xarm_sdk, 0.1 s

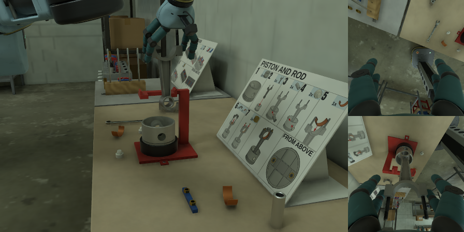R 417 -258 319, 7 49 -87, -99 14 0, 102, tips 19 -59 131, 19 59 131, -19 51 133, -19 -52 132. L 377 344 422, 0 0 -100, 0 -100 0, 112, tips 19 66 131, 19 -66 131, -19 -66 131, -19 66 131. Base. Camera 7 -914 416, 52 79 -33, 84 -55 0
right.set_servo_cartesian([417.1, -258.0, 318.6, -180.0, 29.6, -98.1])
right.set_gripper_position(774)
right.move_thumb(18.6, -59.2, 131.2)
right.move_index(18.6, 58.7, 131.2)
right.move_middle(-18.6, 50.7, 132.5)
right.move_ring(-18.6, -52.1, 132.5)
left.set_servo_cartesian([376.6, 344.4, 422.2, 180.0, 0.2, 0.1])
left.set_gripper_position(850)
left.move_thumb(18.6, 66.1, 131.1)
left.move_index(18.6, -66.1, 131.1)
left.move_middle(-18.6, -66.1, 131.1)
left.move_ring(-18.6, 66.1, 131.0)
base.move(0.0, 0.0, 0.0)

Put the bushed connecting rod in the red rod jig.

right.set_servo_cartesian([412.3, -233.4, 277.2, -180.1, 30.1, -109.5])
right.set_gripper_position(776)
right.move_thumb(18.6, -59.3, 131.2)
right.move_index(18.6, 58.9, 131.2)
right.move_middle(-18.6, 29.3, 133.1)
right.move_ring(-18.6, -30.4, 133.3)
left.set_servo_cartesian([376.6, 344.8, 422.0, 180.0, 0.1, 0.1])
base.move(0.1, 0.1, 0.0)
